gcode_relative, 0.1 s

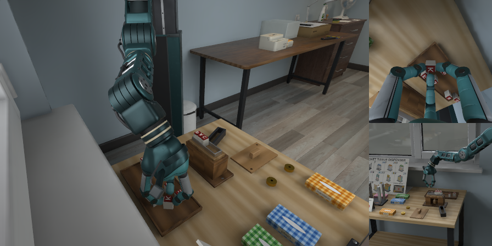R 631 156 79, 0 0 -100, -49 -87 0, 20, tips 0 -20 153, 18 10 152, -13 8 150. Base. Camera 943 224 470, -85 -8 -53, -8 100 -2

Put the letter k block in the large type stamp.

G91 G1 X0.1 Y0.0 Z9.3 A0.0 B0.0 C0.0 S5.8
